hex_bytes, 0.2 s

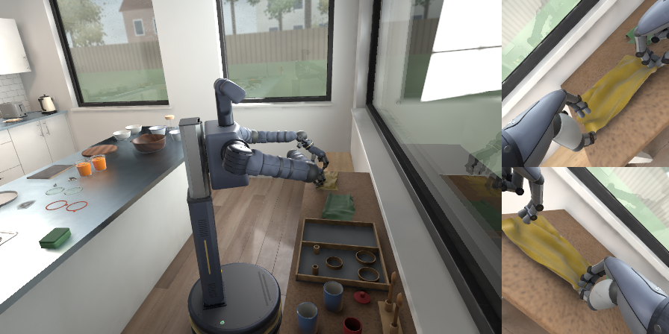R 324 742 1531, 14 99 -1, 99 -14 -10, 0, tips 15 43 122, 23 55 124, 6 55 123, -10 43 56, -22 42 51. L 373 723 1721, 7 100 -3, -90 8 43, 34, tips 15 -22 125, 24 -71 126, 6 -72 125, -10 -40 66, -21 -39 59. Base. Camera 768, -2 37 93, 100 7 0

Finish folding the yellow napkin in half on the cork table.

800800800800800800FFF8008008008008008008008008008008008008008008007C871A77A7938057FE95B800800800800800800800800800800800800800800800800800800
